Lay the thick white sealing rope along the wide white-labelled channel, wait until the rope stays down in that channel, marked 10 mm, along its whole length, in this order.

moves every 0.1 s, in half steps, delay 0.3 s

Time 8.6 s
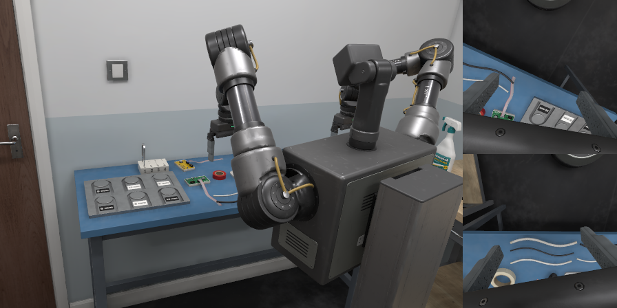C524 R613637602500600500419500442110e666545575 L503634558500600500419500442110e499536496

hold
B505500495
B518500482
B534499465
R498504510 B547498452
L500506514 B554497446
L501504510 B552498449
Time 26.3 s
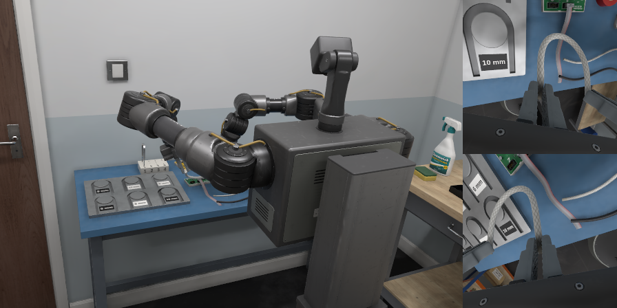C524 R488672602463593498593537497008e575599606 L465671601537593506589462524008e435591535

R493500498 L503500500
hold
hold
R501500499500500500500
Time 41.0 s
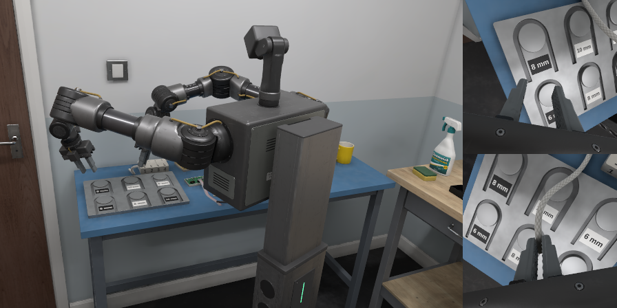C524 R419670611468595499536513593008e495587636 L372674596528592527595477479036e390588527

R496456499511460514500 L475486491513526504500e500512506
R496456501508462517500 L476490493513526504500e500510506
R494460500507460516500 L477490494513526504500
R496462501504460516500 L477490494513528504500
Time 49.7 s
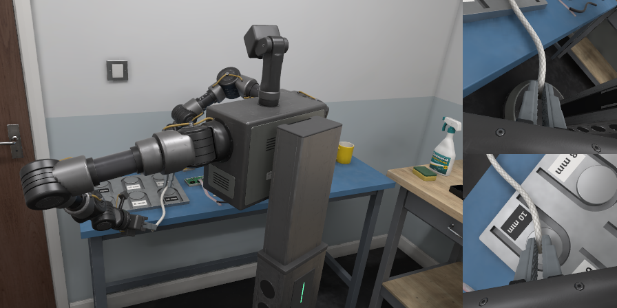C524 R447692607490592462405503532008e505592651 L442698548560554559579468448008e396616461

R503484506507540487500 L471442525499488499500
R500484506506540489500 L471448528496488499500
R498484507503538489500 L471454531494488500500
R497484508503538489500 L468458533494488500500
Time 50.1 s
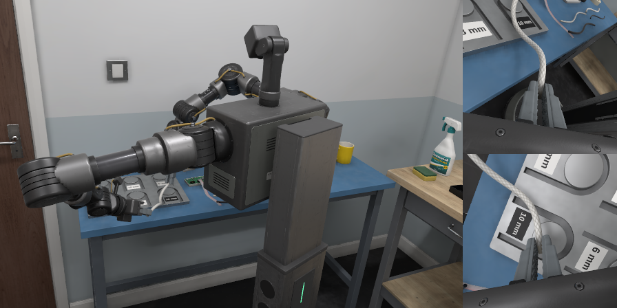C524 R448688608488595470417507556008e505588651 L437686552556553563583467455008e398611455

R494484511502540487500 L467462535492488500500
R491486511502540487500 L467466538492488500500
R489486511500540489500 L465468542492488500500
R487488513500540489500 L465474542490488501500
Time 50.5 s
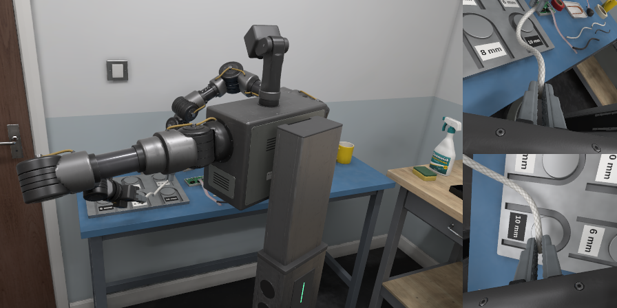C524 R447685609489596475436512576008e505587650 L431677558551556565586465463008e398609456

R487488515499540490500 L464476543490488501500
R484488515499540490500e499502499 L465480545487488501500e480482542
R483488517497540491500e497504497 L467482546486486500500
R481488515496540490500e496504496 L465484548486486500500
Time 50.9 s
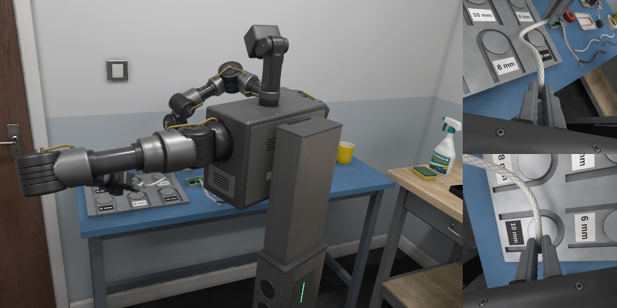C524 R445683612490597478459516590008e504587649 L424672566546560565589463472008e395607461

R480488517496540490500e494504494 L467488546486488500500
R479488515494540491500 L465490548484488501500
R479490515496540493500 L467492549483488500500
R479490515494540494500 L468496548483486500500
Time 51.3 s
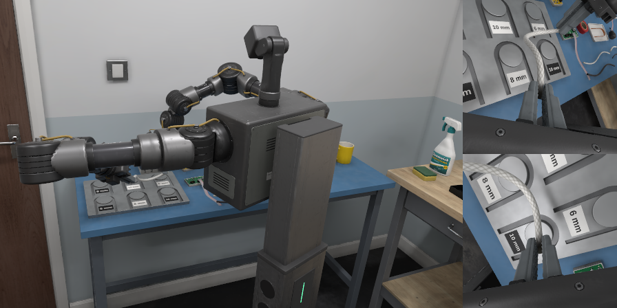C524 R441680615490597479486520597008e503588648 L417669575540566563590460484008e391604470

R476490515494542494500 L470498549483486500500
R476492515494542494500 L471500548482486498500
R474492514493540496500 L471498548482488498500
R476492515493540496500 L471500548480488497500
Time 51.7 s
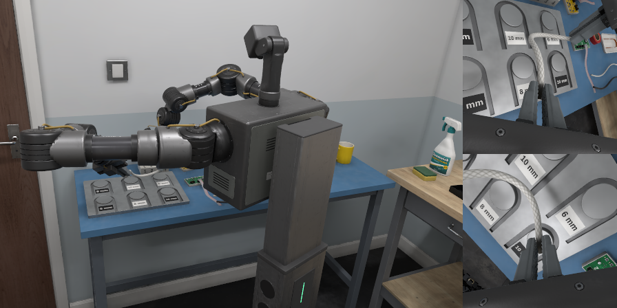C524 R437678618489597478514524596008e503589648 L411668584535573559591459496008e387601482

R476492515492540497500 L474502548479488498500
R476494512492540497500 L478506546479486498500
R476494512493542498500 L478506544479486498500
R476494510493542498500 L480506542479486495500e503478575
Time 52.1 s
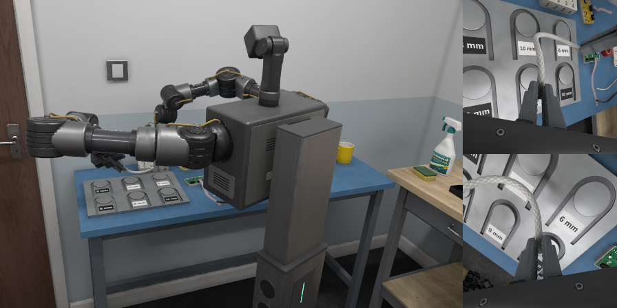C524 R432677621486596477540527588008e502592647 L406668593533579551590457509008e386598497

R474494508493540498500 L481506541479488495500
R476494507493540498500 L482506539479488495500
R477494508492540500500 L485508537479486495500
R477496505493542501500 L490508535477486494500
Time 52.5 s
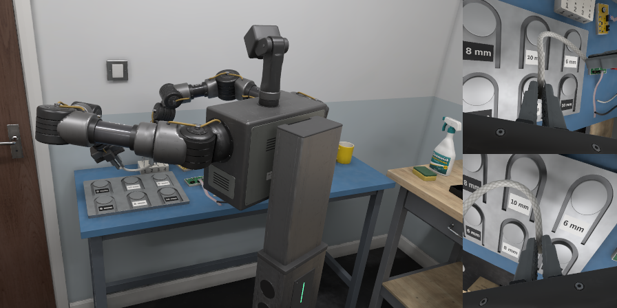C524 R427676623481595476563531572008e501595647 L402669602531585542587457523008e386594511

R479496504493542501500 L492510532477486494500
R479496501493540501500 L494510531476486493500
R482498501493540501500 L494512528478486491500
R483498500491540503500 L497510525478486491500
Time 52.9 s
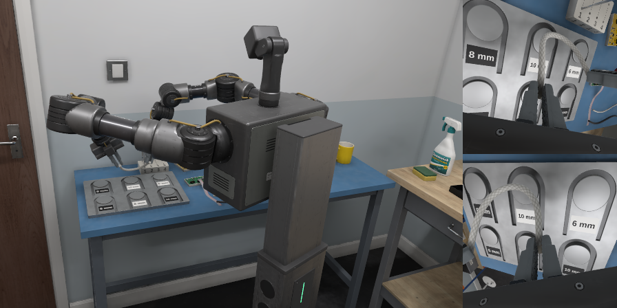C524 R423675624474594478580533550008e501597647 L399671609531589532583458537008e389592526

R485498496491542503500 L501510521478488491500
R487498496491538503500 L504510516478488491500
R489498494494534503500 L507510513480488491500
R493500496496524501500 L504508507486492494500
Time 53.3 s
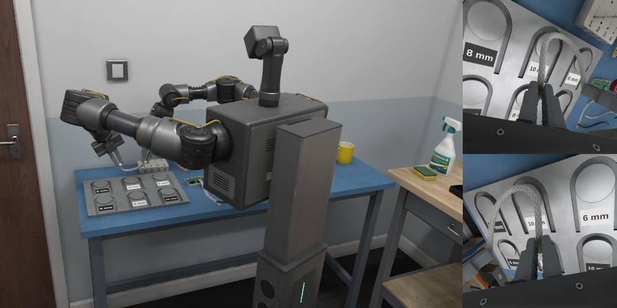C524 R419675624468593481590536525008e502600648 L398673613534591521576460551008e394592540

R496500496
L500500500
hold
hold
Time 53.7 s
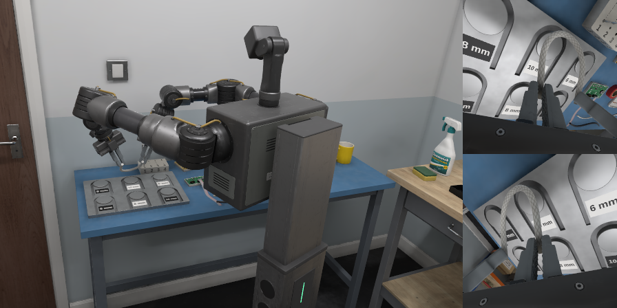C524 R418675623464592484592538508008e502602648 L399674615537592514572462559008e398593549

R500512503500502500500 L503512506
R497526506 L501526510500498500500
R497534506499502501500 L501536510
R497536503 L501534507
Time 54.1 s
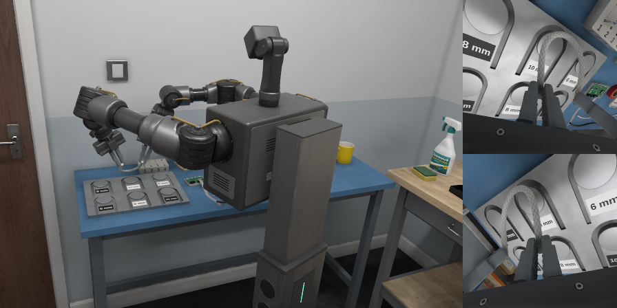C524 R418675623464592484592538508008e502603648 L399675615537592514572462558008e398593549

R499540493500502503500 L510538496501500499500
R499542482 L516542488
R500542472500502503500e497524494 L519542479503498497500
R500538469499502504500 L517540478503496497500
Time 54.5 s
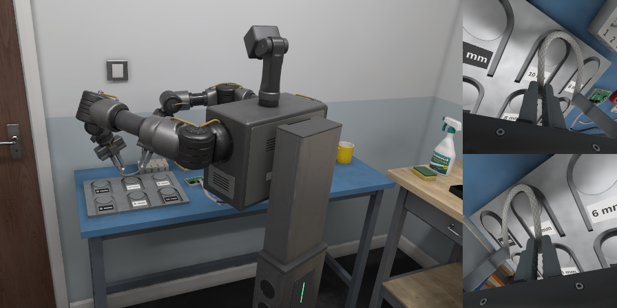C524 R417682624463591484592539507008e502608648 L400682617538592514571462559008e398598551

R503542475 L514540480501496496500
R505542482497502503500 L513542485
R503538489499500501500 L509538492
R506532494 L503532492500502500500
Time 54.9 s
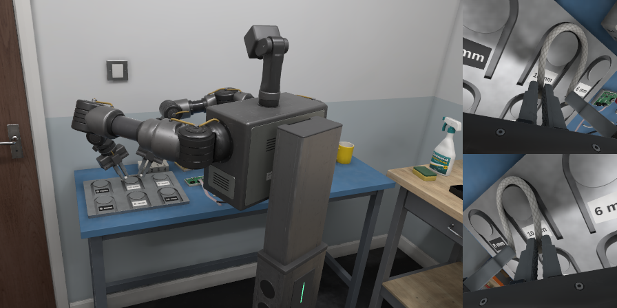C524 R417690618461591484591540505008e502613647 L403690613539591516569460560008e395604545

R504520499501498499500 L497522494500502503500
R504514501503496494500 L497514497
R503508503510490487500 L496504501501496496500
R501506504519484482500 L494502503504490487500
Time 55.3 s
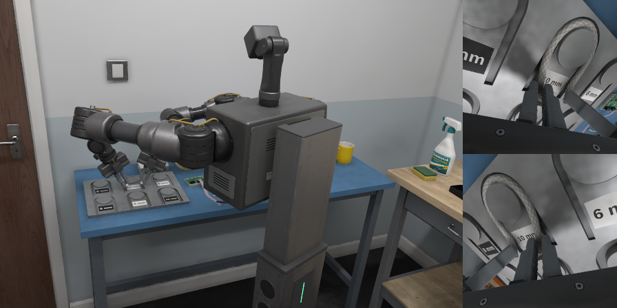C524 R418697617461590484591541505008e502617647 L404696611539591516569460560008e395608545

R504504501522482479500 L493500501506488483500
R504504499524482479500 L493500498507488482500
R506504500524484479500 L496498499506490486500
R506504500523486481500 L499498499506490489500
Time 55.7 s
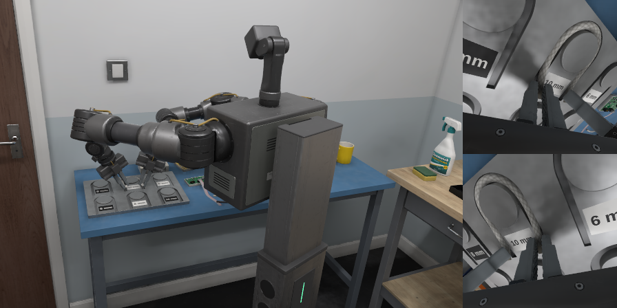C524 R418698617471595489594530517008e496614638 L403697611544588520564455562008e394610543

R504500501516492488500
hold
hold
hold
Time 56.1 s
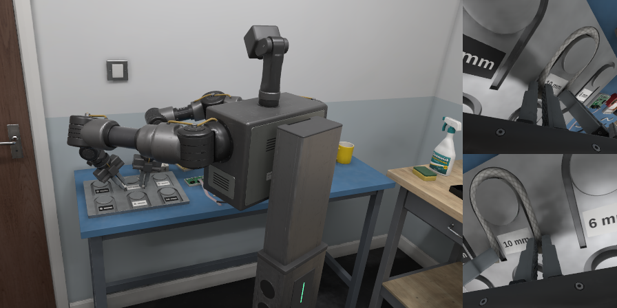C524 R419699617483599501595516529008e489611624 L402697611549583525556447564008e393613539

hold
hold
R500500500500500500510
R500500500500500500505
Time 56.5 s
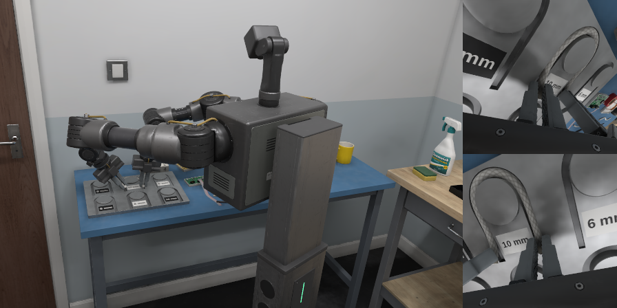C524 R419698617484599502595515529008e488611624 L402697611549583525556447564008e393613539

hold
L500498500
hold
hold
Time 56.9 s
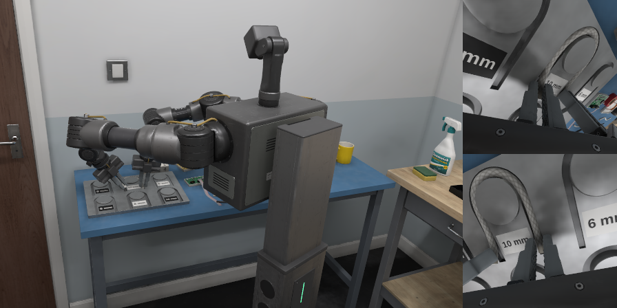C524 R419699617484599502595515529014e488611624 L402697611549583525556447564008e393613539

hold
hold
R501494501496490510500
R500486500490482521500
R496480499484482529500
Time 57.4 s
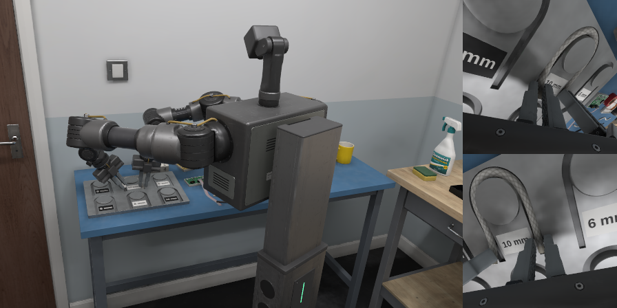C524 R419699617484599502595515529013e488611624 L402697611549583525556447564008e393612539

R493482493481490532500
R489490489480496531500
R487498487480498528500
R489506491487498518500
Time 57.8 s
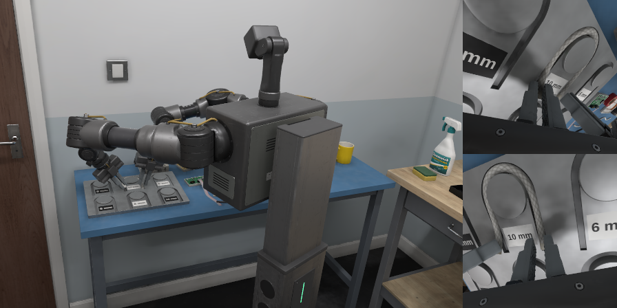C524 R418696617468594491587533536013e496611640 L402696611549583525556447564008e393612539

R494512497
R499512499
R501512499
hold
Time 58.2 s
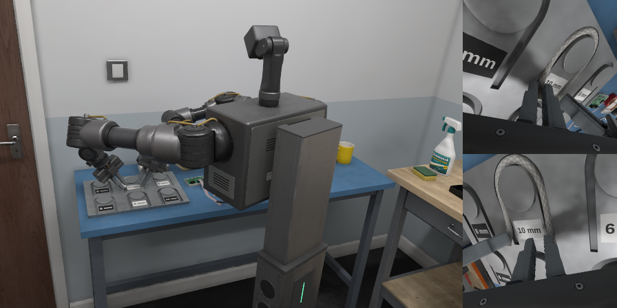C524 R416696615456588483582547533013e502616647 L402696611549583525556447564008e393612539

hold
hold
hold
L500500500500500500510
L500500500500500500505
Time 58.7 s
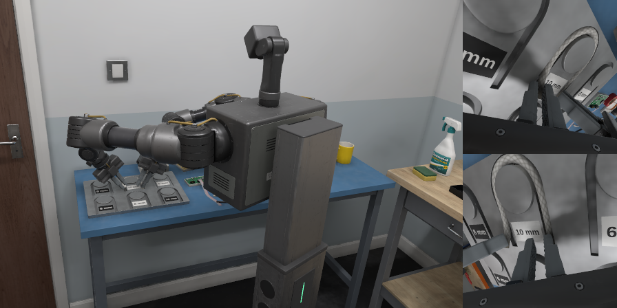C524 R417698615456588483582547533013e502617647 L402696611549583525556447564008e393612539

hold
hold
hold
hold
hold
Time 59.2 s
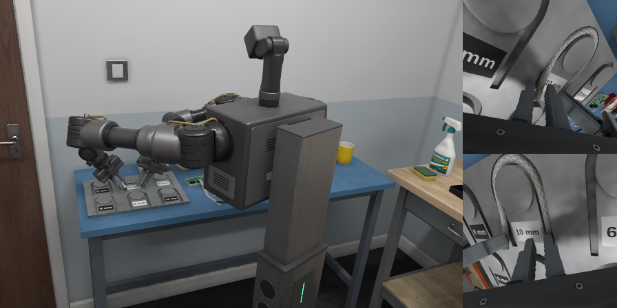C524 R417698615456588483582547533013e502617647 L402697611549583525556447564013e393612539

hold
L496492499501506501500
L490484496506516503500
L486476494511526506500
L490478493515534507500
L504478496517536509500
L520480500515536510500
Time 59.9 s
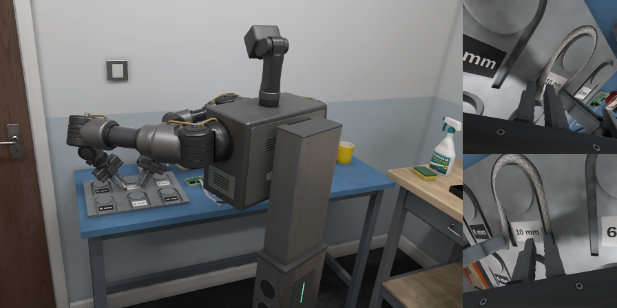C524 R417698615456588483582547533013e502617647 L401695610550583524561447559013e393610540

L531488503508528511500
L531498509503518514500
L523518506500508511500
L510532504498504507500
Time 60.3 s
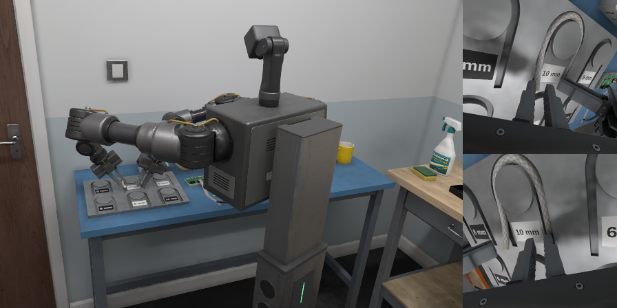C524 R417698615456588483582547533013e502617647 L403690610549585521577447535013e393605541

L501540499
L497534500499500501500
L500520500
hold
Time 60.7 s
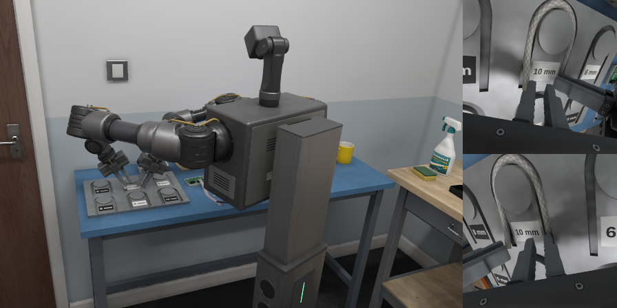C524 R417698615456588483582547533013e502617647 L406695611545587518581451532013e394607543

L501504499
hold
hold
R500498500 L500500500
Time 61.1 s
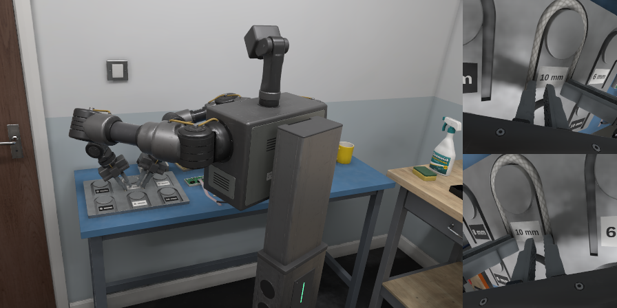C524 R417698615456588483582547533013e502617647 L406697611545588518581452533013e394608543

R500492500 L500496500
R501480501 L499484499
R504468501 L497470497
R514450503504502501500 L490448493504496504500
R524434502510506504500 L485434484508494509500
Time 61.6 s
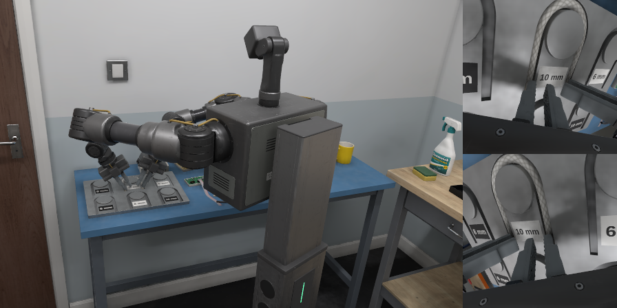C524 R417696615456588483582547533013e503616648 L406697611545587518581452533013e394608543

R540420492514508506500e519440529 L478420466514492509500
R553414477515510507500e514430523 L477414447515492507500
R560414473517510506500 L476414437517490506500
R560428473515508504500 L477426439515490504500e481468385
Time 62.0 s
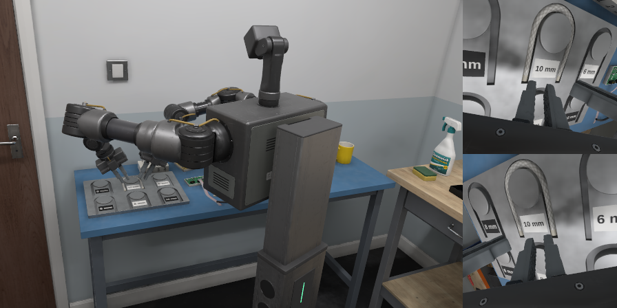C524 R421685615454588489582547533013e505609652 L403685608540588524582454533013e390600533

R538452485511506503500 L485452462511494503500
R517482495 L493482484
L500500500
hold
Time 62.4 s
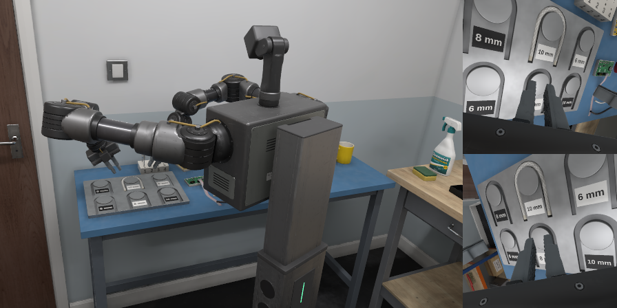C524 R432671610450587500582547533013e507597654 L398671597535587535582453533013e386594513

hold
hold
hold
hold
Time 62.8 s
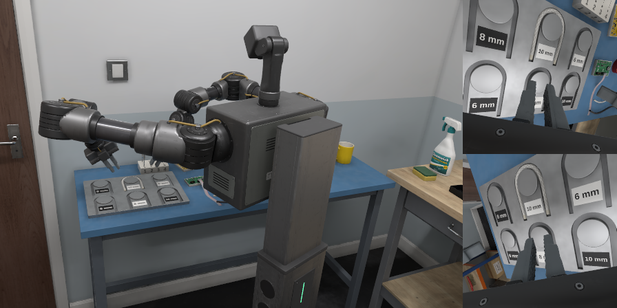C524 R432671611450587501582547533013e507596654 L398671597535587535582453533013e386594512

hold
hold
hold
hold
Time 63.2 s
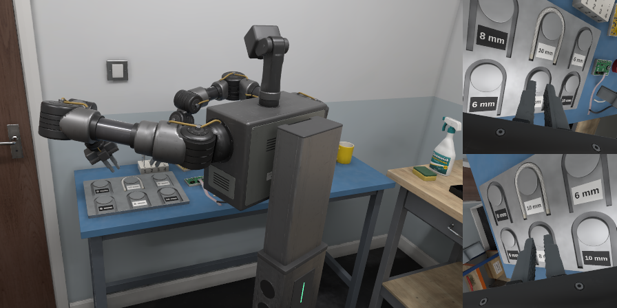C524 R432671611450587501582547533013e507596654 L398671597535587535582453533013e386594512

hold
hold
hold
hold
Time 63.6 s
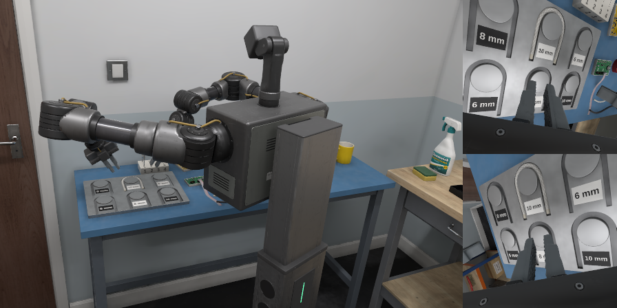C524 R432671610450587501582547533013e507596654 L398671597535587535582453533013e386594512

hold
hold
hold
hold
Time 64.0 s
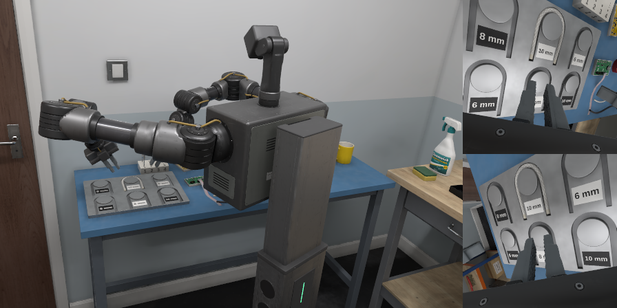C524 R432671610450587501582547533013e507596654 L398671597535587535582453533013e386594512

hold
hold
hold
hold
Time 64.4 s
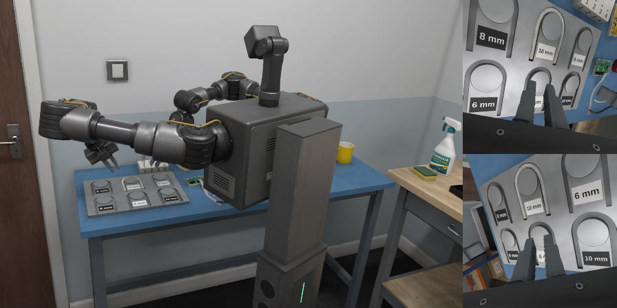C524 R432671611450587501582547533013e507596654 L398671597535587535582453533013e386594512

hold
hold
hold
hold
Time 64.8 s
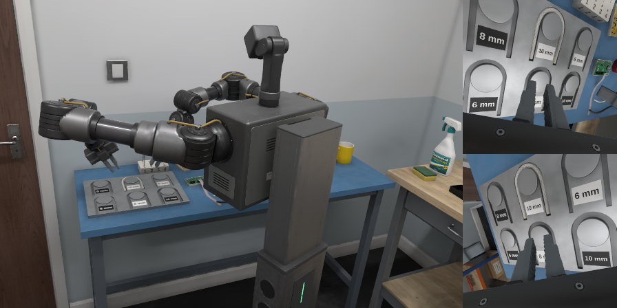C524 R432671610450587501582547533013e507596654 L398671597535587535582453533013e386594512

hold
hold
hold
hold
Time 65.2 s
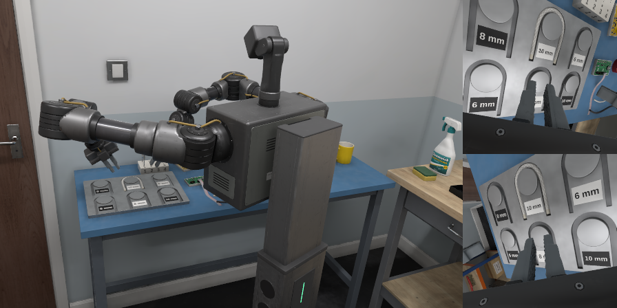C524 R432671610450587501582547533013e507596654 L398671597535587535582453533013e386594512

hold
hold
hold
hold
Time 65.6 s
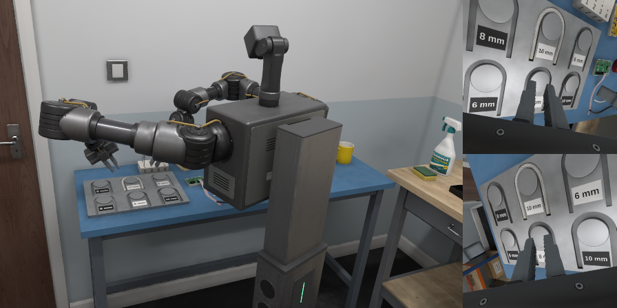C524 R432671610450587501582547533013e507596654 L398671597535587535582453533013e386594512

hold
hold
hold
hold
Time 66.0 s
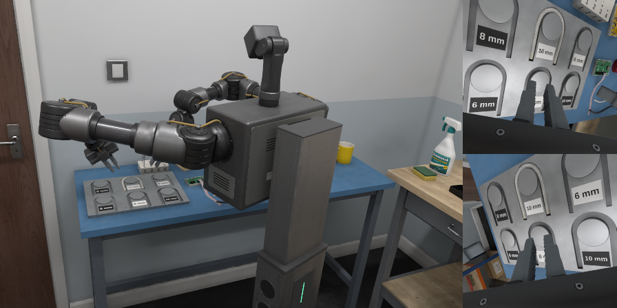C524 R432671610450587501582547533013e507596654 L398671597535587535582453533013e386594512

hold
hold
hold
hold
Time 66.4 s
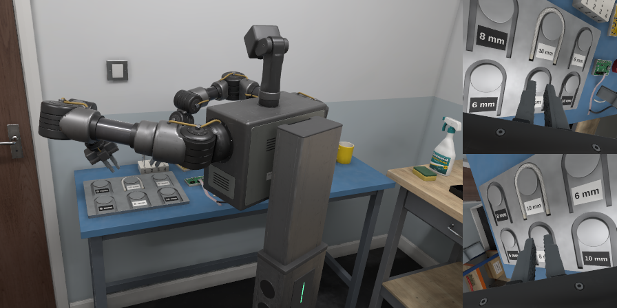C524 R432671610450587501582547533013e507596654 L398671597535587535582453533013e386594512

hold
hold
hold
hold
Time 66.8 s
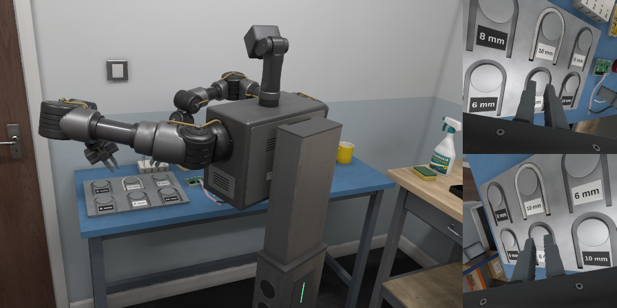C524 R432671610450587501582547533013e507596654 L398671597535587535582453533013e386594512

hold
hold
hold
hold
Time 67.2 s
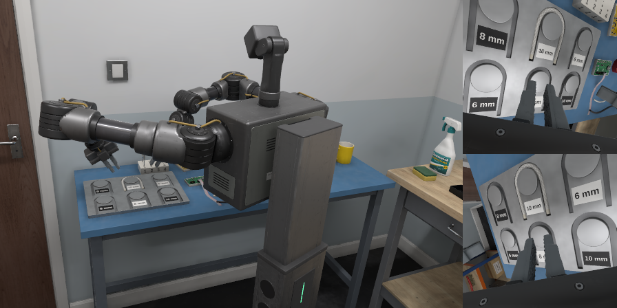C524 R432671610450587501582547533013e507596654 L398671597535587535582453533013e386594512

done
